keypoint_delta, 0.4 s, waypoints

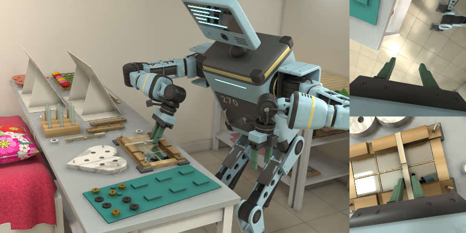R -64 691 1630, -39 90 -19, -45 -1 89, 22. L 317 640 1328, 0 100 0, 75 0 66, 62. Base. Camera 727, 1 34 94, 100 -3 0

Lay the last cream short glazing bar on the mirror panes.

R496475502503500493495500507 L500500502497501493503499499 B500500500
